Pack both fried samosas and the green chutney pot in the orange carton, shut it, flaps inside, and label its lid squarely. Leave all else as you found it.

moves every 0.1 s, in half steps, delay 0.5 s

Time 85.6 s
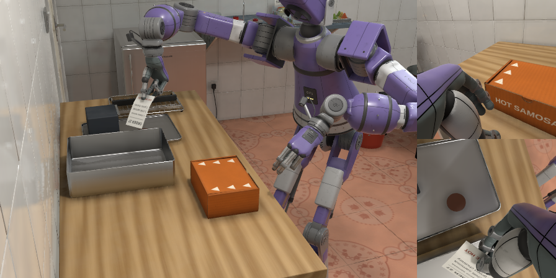C525 R449638623466576445549564559000t515539624i524552625m506551625r490541560e476589702 L549664555451587509544516589030t515476624i523431625m506430625r490460566e659632569

R565502424494470503500 L498508511483532492500
R565502424493470502500e515492440 L496508513483532492500
R565502424492470503500 L496508513481532491500
R565504424493470505500 L496508513481532491500
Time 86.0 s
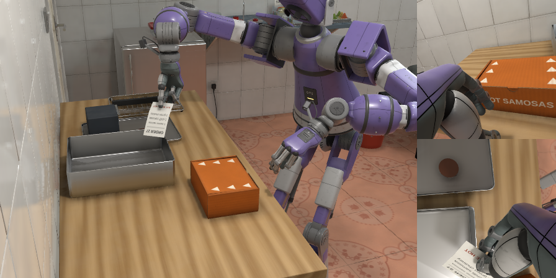C525 R464639606478573435533569565000t515539624i524552625m506551625r490541560e477586693 L549666558459591508565523573030t515476624i523431625m506430625r490460566e661630569

R566504425493470505500 L496508513483528492500
R565502424492472503500 L499506507490518496500
R565502424492472503500
R564504425492470503500 L500500500
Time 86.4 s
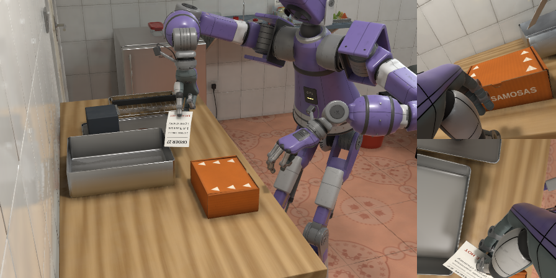C525 R479639589492569428516572567000t515539624i524552625m506551625r490541560e479586680 L548668561466594504582527551030t515476624i523431625m506430625r490460566e660629569

R562508427492472503500
R549528441494478503500
R530542465497486503500
R512530487
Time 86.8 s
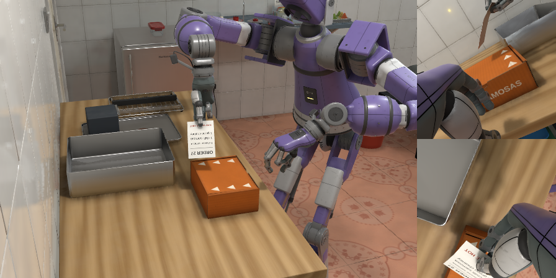C525 R494639572506565424499576565000t515539624i524552625m506551625r490541560e484586665 L548670563471596499590528533030t515476624i523431625m506430625r490460566e659628568

R503510497
R500500500499500499500
hold
R500500500 Li500499500
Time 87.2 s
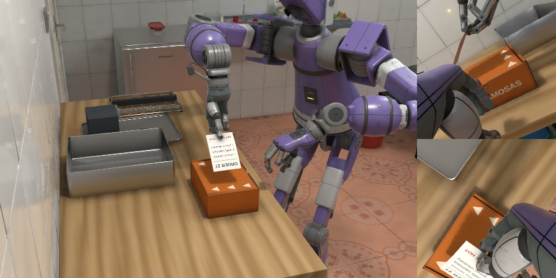C525 R507644558519562424485578560000t515539624i524552625m506551625r490541560e491590652 L548670563471596499590528534030t515476624i523431625m506430625r490460566e659628568

Lt515493500i501489501m500495502r500500501
Lt539476493i502466497m500477504r500500518
Lt550456478i503444486m499443496r497477546
Lt537443462i502441473m498429480r493426548
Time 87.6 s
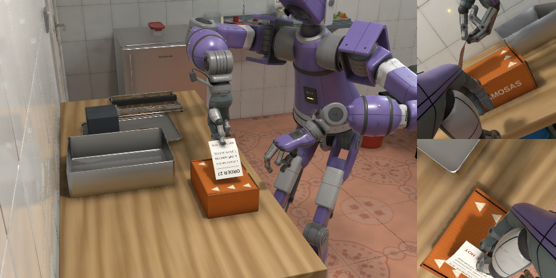C525 R508646556521561424484579559000t515539624i524552625m506551625r490541560e492592650 L548670563471596499590528534030t515476624i523431625m506430625r490460566e659628568

Lt503440455i501460476m498448479r493399514
Lt487458467i500483486m499476484r496419486
Lt488480483i500494493m499490491
Lt493495497m500493492r500490490
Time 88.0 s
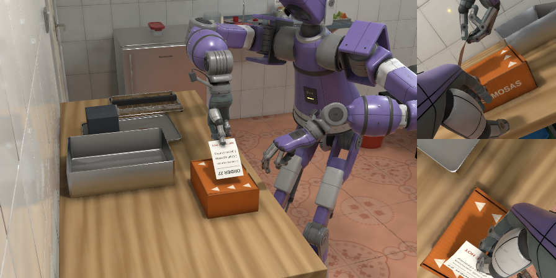C525 R508646556521561424484579559000t515539624i524552625m506551625r490541560e492592650 L548670563471596499590528534036t542463622i525409625m507416629r490461577e659628568

R500504500 L499500499t498499501r500497496
R497522503502498504500e500502500 L494502497i500499499
R495540509505498507500e500504500 L488504495t499500501m500499499
R494544516509498505500 L486504495t501501501
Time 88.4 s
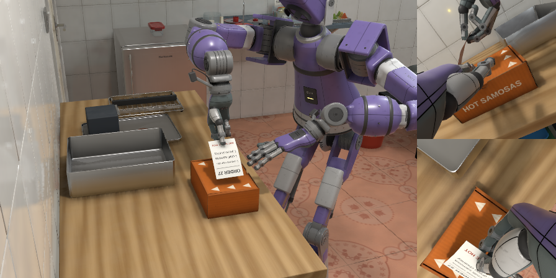C525 R508646556521561424484579559000t515539624i524552625m506551625r490541560e492592650 L548670563471596500590528534027t560398575i526359600m505353609r483361604e659628568

R494540521514498505500 L484504496t499500500
R495542520517500505500 L479510494
R496538513516500504500 L468514490t499500500e467508489
R497530506511500502500 L463520490e461512489
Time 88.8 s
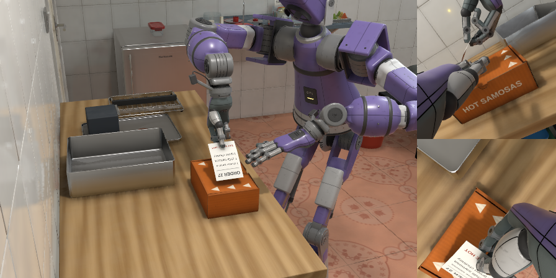C525 R507650557520563425482578560000t515539624i524552625m506551625r490541560e492593650 L547670562471596500590528534029t556396574i527357597m505347602r483356598e659628568

R500518503509500502500 L463524490e463520493
L476528494
R500502500 L493530499
L500528500
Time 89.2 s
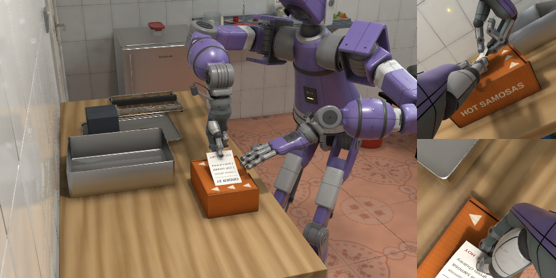C525 R506659561518571431479571567000t515539624i524552625m506551625r490541560e492595649 L543672561471596500590528534029t555396574i527357597m505347602r483355598e655630567

Rm500499500 L500526500
Rt500501500i500499500m500499500 L501520501i500501501
Rt500499500i500501500m500500499 L501514501501500496500i500501502r499502502
Rt500498500i500501500m500501499
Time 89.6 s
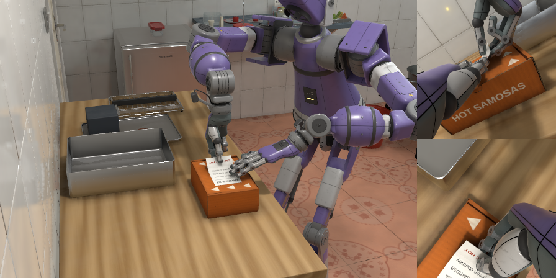C525 R506663562517574435478567571000t515539624i524552625m506551625r490541560e494597646 L536677559471596500590527534030t555396575i527357597m505347602r483355598e648633565

Rt500498500i500502500m500502500 Li500502503r499503504
Rt500497500i500503500m500503500 Lm499503504
Rt500494500i500507499m500507499r500500501 Li500503503m499504505
Rt500494500i500511500m500511499r500499503 Li500503503r499504505
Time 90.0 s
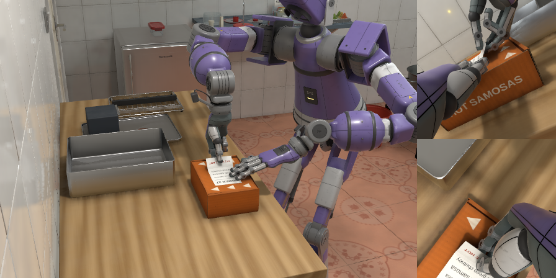C525 R506663562517574435478567571000t515539624i524552626m507551626r490541560e494597646 L536680559469595498589530533032t555396575i527355595m505344598r483353595e648636566

Rt500496500i500509499m499510499r500499504 Li500502503m499505506
Ri499505500m499507499r500499504 Li500503504m499506507
Ri499499500 Lm499506507
Rr500500502 Li500502502m499506508
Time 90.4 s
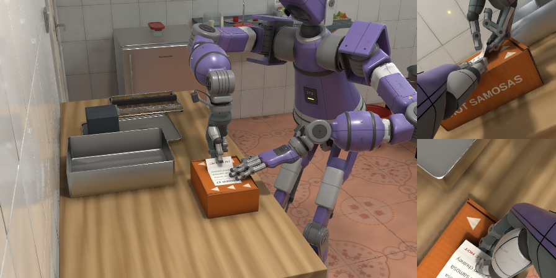C525 R506663562517574435478567571004t515536624i524555626m507555626r490541560e494597646 L536680559469595498589530533032t555396575i527355595m504344598r483353595e648636566

R499502501 Lr499504504
R497500506i500499500m500500501
R495500514 Li500502502r499505505
R492498523m501499501 Lm500506507r499505506
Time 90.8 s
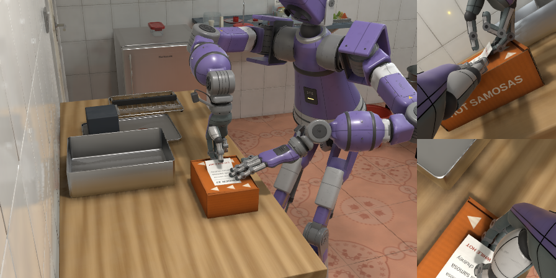C525 R506662562517574435478567571018t515531624i524565625m506565624r490540565e494597646 L536680559468595498589531533031t555396575i527356597m504345599r483353596e648636566

R491498527m501498501
R490496532m500497500
R490494534m500498500 Lm500506506
R494496521 Li500501501r499504504
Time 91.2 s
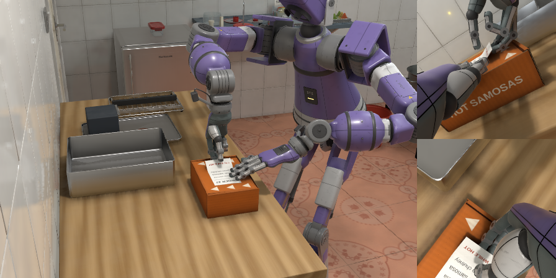C525 R506662563517574435478567571018t515531624i523563625m506566625r490540566e494597647 L536680559468595498589531533031t555396575i527357597m504345601r482354596e648636566

R497498506 Lm500507506
Li500501500
Lm500507507r499505505
Lm500508507
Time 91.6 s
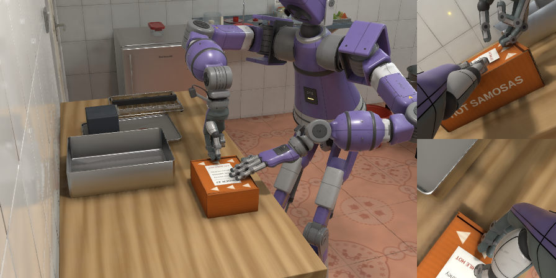C525 R504661570517574435478567571017t515531624i523563625m506563625r490540566e489595652 L536680559468595498589531533030t555396575i527357598m504345601r482355597e648636566

Li501500500
Li501499500r500505506
R499502499 Lm500508508
Li500500501
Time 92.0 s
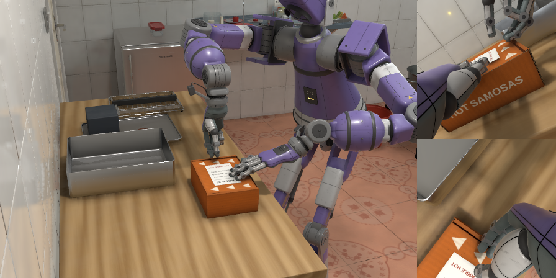C525 R503661572517574435478567571017t515531624i523563625m506563625r490540566e488594655 L536680559468595498589531533030t555396575i527357597m504346600r482355597e648636566

Li499500500r499506506
Lm499508509r499505505
Lr499506505
R496490513t500494500i500506500m500506500 L504502501m500508510
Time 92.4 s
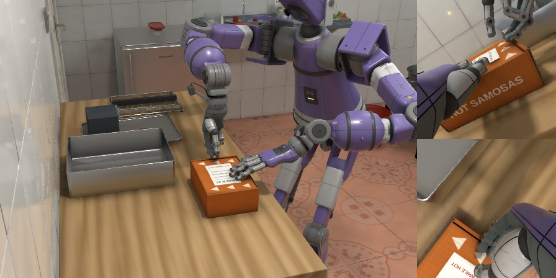C525 R503661572517574435478567571017t515531624i523563625m506563625r490540566e488594655 L536680559468595498589531533030t555396575i528357597m504347600r482355597e648636566

R490470540t500489500i500511500m500511500 L504482501m500508509
R491456554t500484500i500516500m500516500 L487470502m500508509r500504505
R496456551t500482500i500517500m500517500 L459468503m499504504r500500501
R500456547t500483500i500516500m500516500e488470543 L441480505501502499500m500497497r501496497
R502456542e490470543 L437500510m500493493r501496496
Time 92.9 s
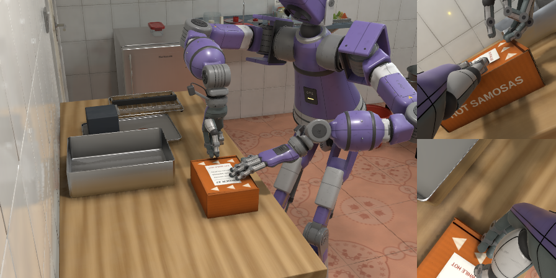C525 R503661572517574435478567571017t515531624i523563625m506563625r490540566e488594655 L536680559468595498589531533030t555396575i527357597m504347601r482356597e648636566

R503456541e493472540 L452520510m500494493r500497496
R506458544m500502500e493478540 L479540505m500496496
R504466534 L497536500m500498498r500499499
R502484515 L501522501r500500501
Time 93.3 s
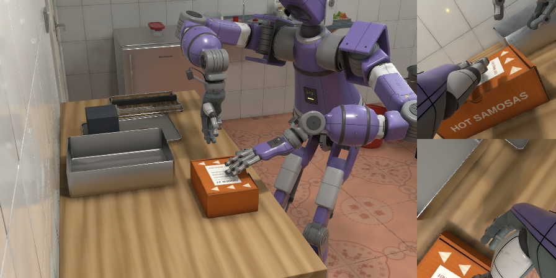C525 R502652583517574435478567571053t515513624i523581626m506581626r490540566e483589665 L531674560471596499590528533026t555396575i527357597m504354610r482359602e644635564

L500500500m500501501r500501502
L500478500r500503503
L513472504m500502502r500503503
L536482508m500502502r500501501
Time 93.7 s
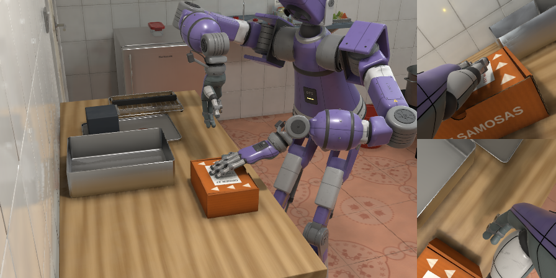C525 R503642592517574435478567571070t515504624i523589626m507589625r490540566e482583674 L522679561471596499590528532031t555396575i527357597m504345600r482355596e634638564

L540506510m500501501r500499499
L521530506r500499499
L504534501
L499518499
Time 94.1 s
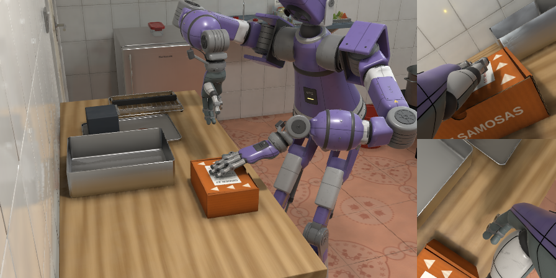C525 R503641593517574435478567571070t515504624i523589626m507589625r490540566e481582676 L523677561470595499590528532031t555396575i527356596m504346601r482356598e634639564

L500500500
L500478500m500503503r500502503e497480492
L511470502m500503504r500503503
L536480508m500501501r500501501
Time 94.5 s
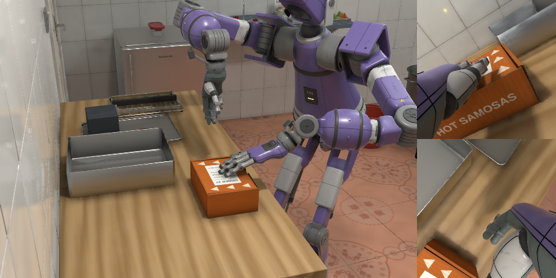C525 R503641593517574435478567571070t515504624i523589626m507589625r490540566e481582676 L529679563470595499590528533030t555396575i527356596m504346601r482354596e640638565

L539506511
L521530506m500499499
L504534501
hold
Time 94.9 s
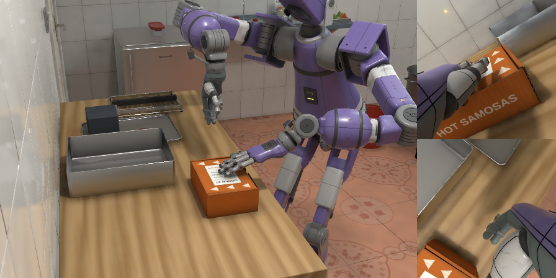C525 R503641593517574435478567571070t515504624i523589626m507589625r490540566e481582676 L529677563470595499590528533030t555396575i527356596m505347602r482355597e640638565

L500496500
L500468500m500503503
L513444498r500502502
L535432497m500501501
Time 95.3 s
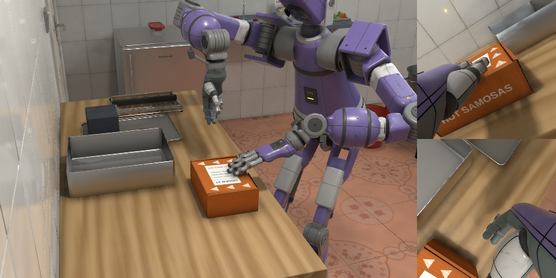C525 R503641593517574435478567571070t515504624i523589626m507589625r490540566e481582676 L535679565470596499590528533030t555396575i527356597m505346601r482355597e646636566

L561432493m500499500r500499500
L577438487
L563456488
L530480495
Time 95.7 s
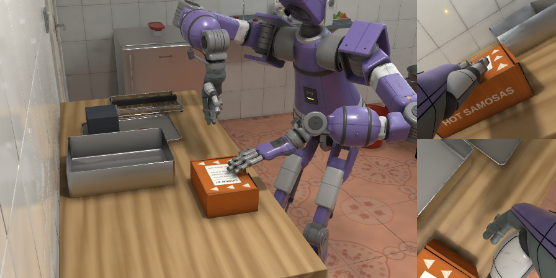C525 R503641593517574435478567571070t515504624i523589626m507589625r490540566e481582676 L535675564470596499590528533030t555396575i527356597m505347602r483355597e646636566

hold
hold
hold
hold
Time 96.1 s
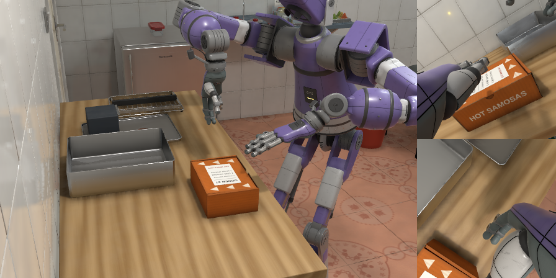C525 R503641593517574435478567571070t515504624i523589626m507589625r490540566e481582676 L549661562471596499590528533030t555396575i527356597m505346602r483355597e658625567

hold
hold
hold
hold
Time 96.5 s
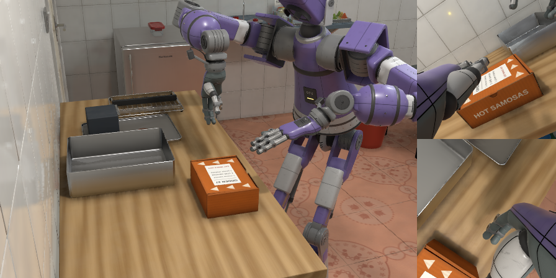C525 R503641593517574435478567571070t515504624i523589626m507589625r490540566e481582676 L551660562471596499590528533030t555396575i527356597m505346602r483355597e662623568

hold
hold
hold
hold
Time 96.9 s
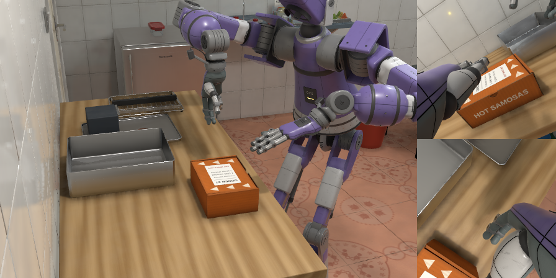C525 R503641593517574435478567571070t515504624i523589626m507589625r490540566e481582676 L551660562471596499590528533030t555396575i527356597m505346602r483355597e662623568

hold
hold
hold
hold
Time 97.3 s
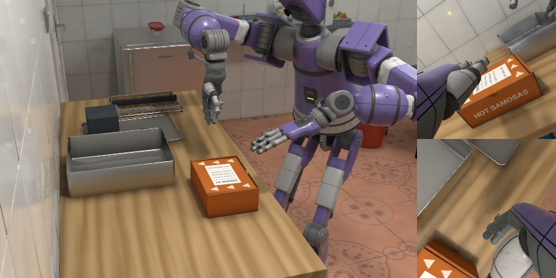C525 R503641593517574435478567571070t515504624i523589626m507589625r490540566e481582676 L551660562471596499590528533030t555396575i527356597m505346602r483355597e662623568

done
